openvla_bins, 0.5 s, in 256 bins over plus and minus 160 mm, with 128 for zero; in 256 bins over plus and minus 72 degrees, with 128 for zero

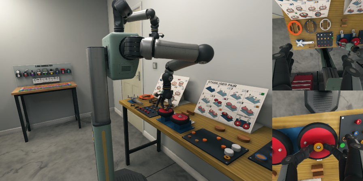R 221 132 1091, 1 96 29, -48 -25 84, 23, tips 0 -19 143, 23 78 145, 0 21 147, -23 77 145. L 165 -366 1304, 3 97 24, 36 21 -91, 126, tips 0 76 145, 23 -74 147, 0 -74 147, -23 -74 147. Base. Camera 495, -3 -97 -24

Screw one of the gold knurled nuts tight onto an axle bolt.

128 126 128 128 128 128 53 128 125 129 128 132 126 128 130 128 128 133 126 128 128 128 128 128 128 255 128 128 128 128 128 128 128 128 128 128 128 128 128 128 128
